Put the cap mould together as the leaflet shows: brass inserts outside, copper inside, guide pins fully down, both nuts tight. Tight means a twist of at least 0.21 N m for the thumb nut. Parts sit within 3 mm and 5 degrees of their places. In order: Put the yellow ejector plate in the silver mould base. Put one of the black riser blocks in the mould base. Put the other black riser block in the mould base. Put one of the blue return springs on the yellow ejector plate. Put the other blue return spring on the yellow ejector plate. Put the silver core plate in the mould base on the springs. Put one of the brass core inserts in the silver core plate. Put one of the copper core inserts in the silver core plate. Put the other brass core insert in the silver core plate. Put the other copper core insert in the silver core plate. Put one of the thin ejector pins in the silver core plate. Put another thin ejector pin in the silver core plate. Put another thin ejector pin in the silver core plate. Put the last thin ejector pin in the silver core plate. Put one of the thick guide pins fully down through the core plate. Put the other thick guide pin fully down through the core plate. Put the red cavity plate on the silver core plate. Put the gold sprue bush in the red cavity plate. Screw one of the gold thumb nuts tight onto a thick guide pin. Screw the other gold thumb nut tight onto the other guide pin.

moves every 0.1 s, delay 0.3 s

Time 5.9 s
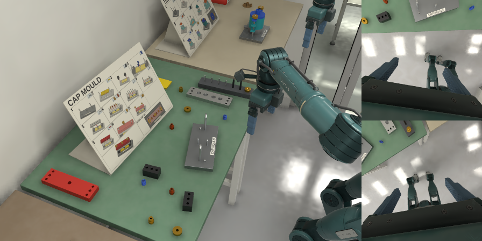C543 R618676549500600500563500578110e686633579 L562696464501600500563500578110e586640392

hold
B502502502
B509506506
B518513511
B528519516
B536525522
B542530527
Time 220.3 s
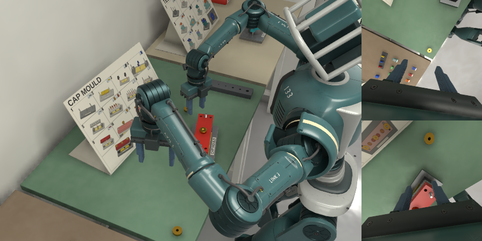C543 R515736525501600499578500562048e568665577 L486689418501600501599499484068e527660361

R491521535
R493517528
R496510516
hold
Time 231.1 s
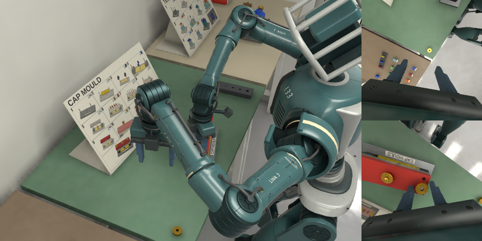C543 R518737478500600500545500411039e551655541 L486689418501600501599499484068e527660362

R500501500500442500500
R500500500500441500500
R499500500500441501500
R500500500500442501500
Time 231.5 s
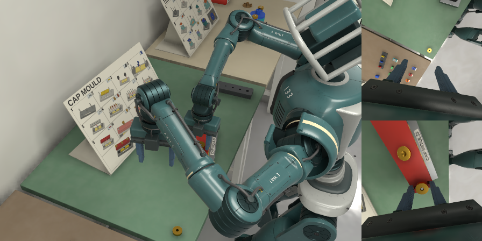C543 R518737478499600500596500473039e550660543 L486689418501600501599499484068e527660362

R500500500501442500500
R500500500501442500500
R500500499500442500500e500504502
R501500500500442500500
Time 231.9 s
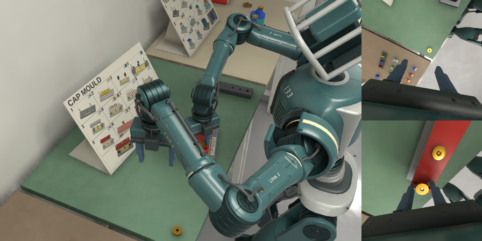C543 R518737478499600500584501554039e550664545 L486689418501600501599499484068e527660361

R500500500500442500500
R500500500500441500500
R499500500500445501500
R500500500500461501500
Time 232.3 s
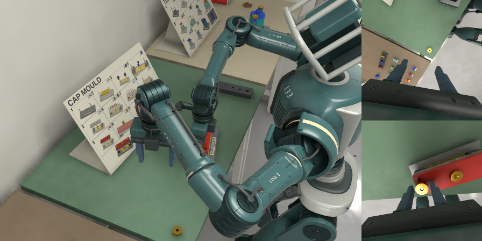C543 R518737478499600500517500599039e550666546 L486689418501600501599499484068e527660361

R500500500500479500500
R500500500500492500500
hold
hold
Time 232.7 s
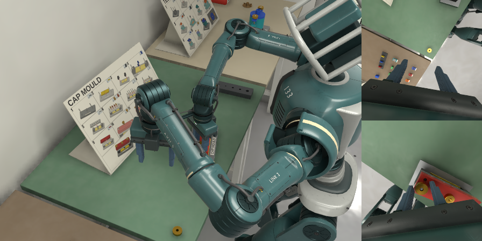C543 R518737478499600499446500584039e549669547 L486689418501600501599499484068e527660361

R500500500500501500461
hold
hold
hold
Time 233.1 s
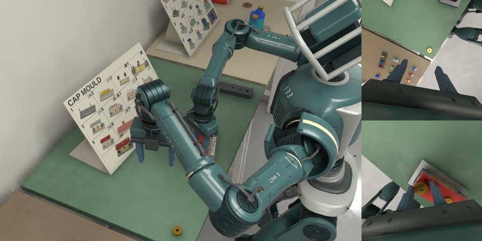C543 R518737478499600499440500580039e549669547 L486689418501600501599499484068e527660361

hold
hold
R500500500500503500500
R500500500500521500500
R500500500500542500500
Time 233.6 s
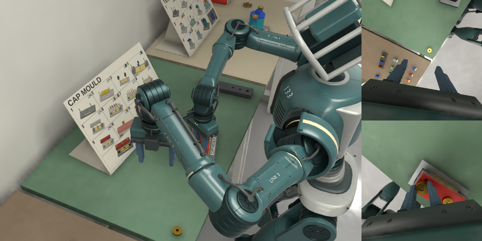C543 R518737478499600499441500580027e549669547 L486689418501600501599499484068e527660361

R500500500500553499500e500492496
R500500500500554499500
R500500500500555499500
R500500500500555500500
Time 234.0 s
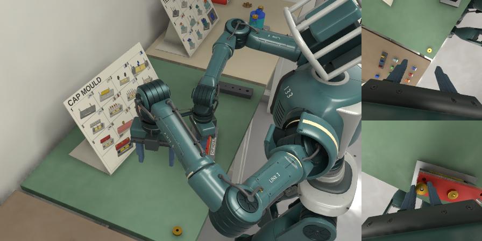C543 R518737478499600499476500597027e549669547 L486689418501600501599499484068e527660362

R500500500500555500500
R500500500500555499500
R500500500499555500500e501491497
R500500500499554500500
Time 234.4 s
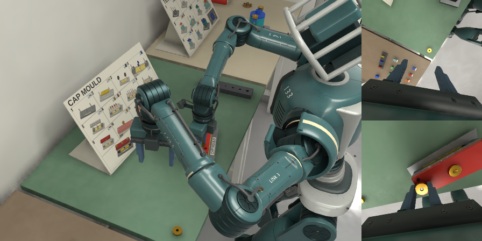C543 R518737478499600500551500586027e550666545 L486689418501600501599499484068e527660362

R500500500500554500500
R500500500500555500500
R500500500499555500500
R500500500499555500500e502489497
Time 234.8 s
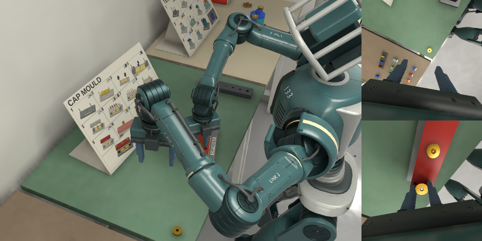C543 R519737478499600500597501525027e550662544 L486689418501600501599499484068e527660362

R500500500500554499500
R499500500500555499500
R499500500499555500500
R499500500499555500500
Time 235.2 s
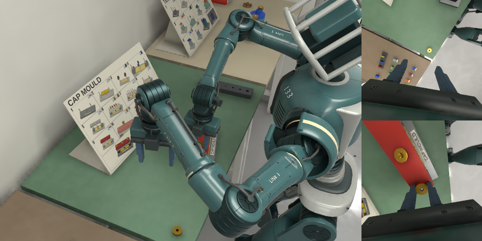C543 R519737478500600500586500449027e550659543 L486689418501600501599499484068e527660362

R499500500500555500500
R499500500500555499500e504485492
R499500500499555500500
R499500500500555500500
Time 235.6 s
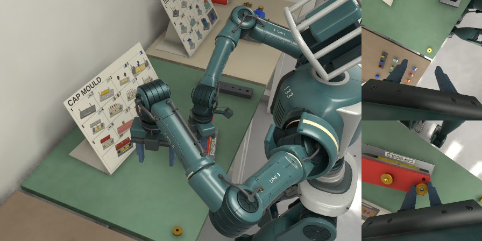C543 R519738478500600500524500403027e551655541 L486689418501600501599499484068e527660361

R499500500500554500500
R499500500500555500500
R499500501500556500500
R499500501500556500500
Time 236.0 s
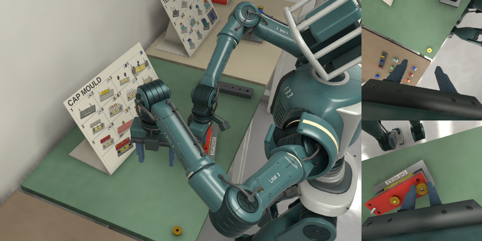C543 R519738478500600500449500414027e552649537 L486689418501600501599499484068e527660361

R499500501500555499500
R499500501499552500500
R499500501500533500500
R499500501500513500500
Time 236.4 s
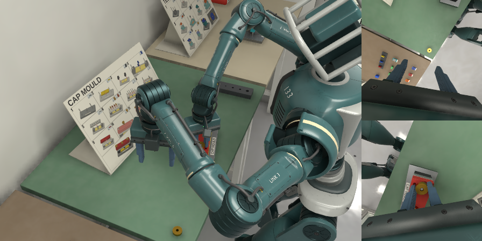C543 R519738478499600500403499476027e554644533 L486689418501600501599499484068e527660361

hold
hold
R499499501500499500512
hold
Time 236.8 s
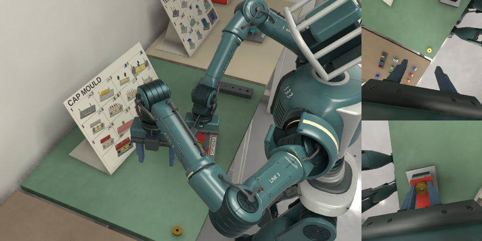C543 R519738478499600499401499515027e556640529 L486689418501600501599499484068e527660362

hold
R501500500500500500500
R501500500500496500500
R500501500500477500500
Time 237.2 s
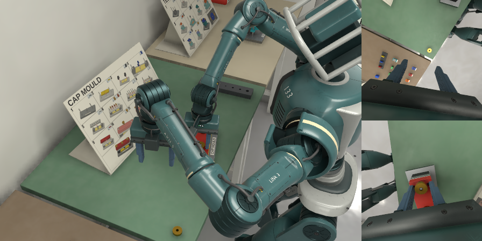C543 R518737478499600499401499515039e556640529 L486689418501600501599499484068e527660362

R500501500500455500500
R500500500500445500500
R500500500500443501500
R500500499500442501500
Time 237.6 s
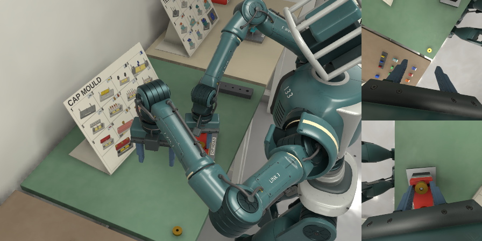C543 R518738478500600499400499493039e555641530 L486689418501600501599499484068e527660362

R501501500500441500500
R500500500501442500500
R500500500500442501500
R500500500500442501500
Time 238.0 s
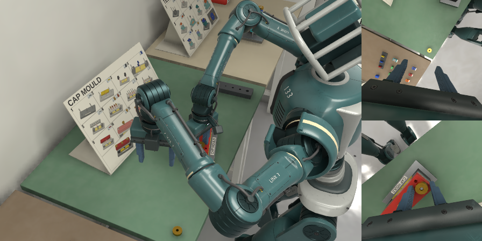C543 R518737478500600499438499422039e553647536 L486689418501600501599499484068e527660361

R500501500500442500500
R500501500500442500500
R500500500500442500500e498510505
R500500500500442501500
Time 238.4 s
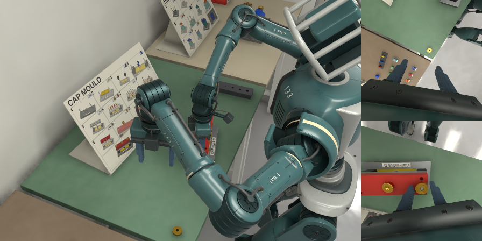C543 R519738478500600500516500401039e551654540 L486689418501600501599499484068e527660361

R500500500500442501500
R500500500500442500500
R500500500500442500500
R500500500500442500500
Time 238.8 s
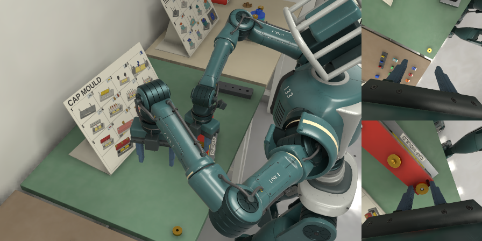C543 R518738478500600500584500445039e550658543 L486689418501600501599499484068e527660361

R500500500500442500500e499506502
R500500500500441501500
R500500500500442501500
R500501500500442500500
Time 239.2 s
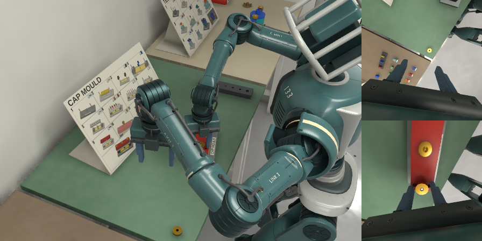C543 R518738478500600500597500525039e550663545 L486689418501600501599499484068e527660361

R500500500500441500500
R500500500501441500500
R500500500501442501500
R500500499500442501500
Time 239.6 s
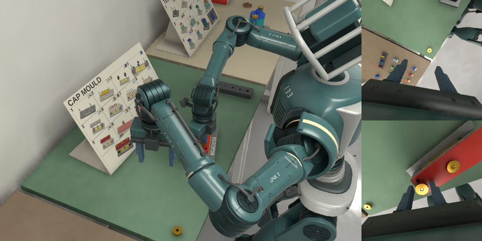C543 R518738478500600499546501589039e550666546 L486689418501600501599499484068e527660361

R500500500500445500500
R500500500500462500500e500500500
R500500500500479500500
R500500500500491500500
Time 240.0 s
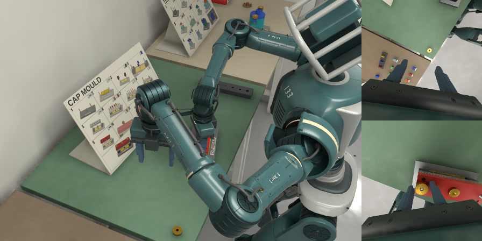C543 R518738478499600499465500594039e549669547 L486689418501600501599499484068e527660361

R500500500
hold
R500500500500501500461
hold
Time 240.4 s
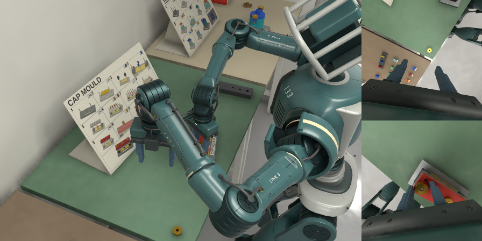C543 R518738478499600499440500580039e549669547 L486689418501600501599499484068e527660361

hold
hold
R500500500500503500500
R500500500500522500500
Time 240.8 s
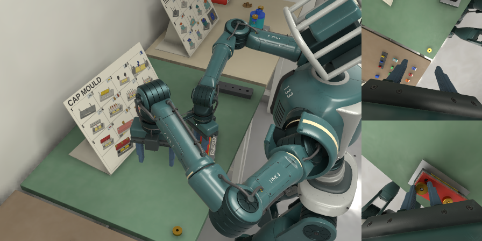C543 R518738478499600499440500580028e549669547 L486689418501600501599499484068e527660361

R500500500500542500500
R500500500500553500500
R500500500500554500500
R500500500500555499500
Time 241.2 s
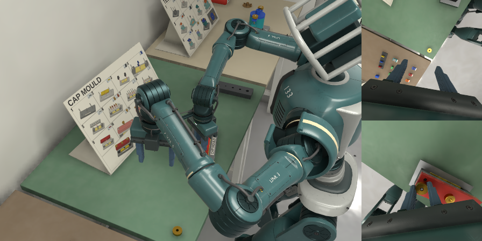C543 R518738478499600499458500591027e549669547 L486689418501600501599499484068e527660361

R500500500500554499500e501492498
R500500500500555500500
R500500500500555500500
R500500500499555500500
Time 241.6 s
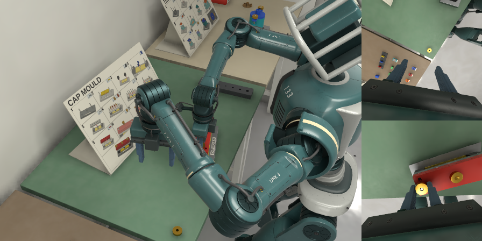C543 R518738478499600500534500594027e549667546 L486689418501600501599499484068e527660361

R500500500499554500500
R500500500500555500500e501491496
R500500500500555500500
R500500500499555500500
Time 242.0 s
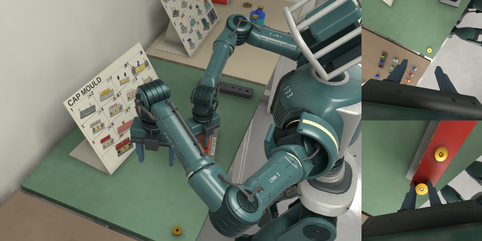C543 R519738478499600500590501543027e550664545 L486689418501600501599499484068e527660361

R500499500499555500500
R500499500499555500500e502489496
R500499500500555499500
R499499500500555499500
